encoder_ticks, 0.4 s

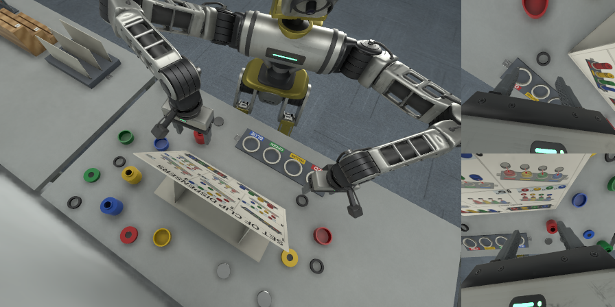R joints 127 43 -110 103 -63 91 -119, 417 -185 227, 0 0 -100, -10 -99 0, 74. L joints 103 51 -100 107 -82 88 -108, 428 214 112, -1 0 -100, 28 -96 0, 74. Torso joints 335. Base. Camera 668 -24 744, -40 -8 -91, -29 96 4
3495,2536,797,3216,1332,3081,696,74,3222,2623,905,3264,1117,3044,816,74,335,0,0,2048

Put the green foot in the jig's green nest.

3480,2717,745,3307,1240,3077,656,74,3151,2569,888,3003,1086,3001,729,74,335,0,0,2048
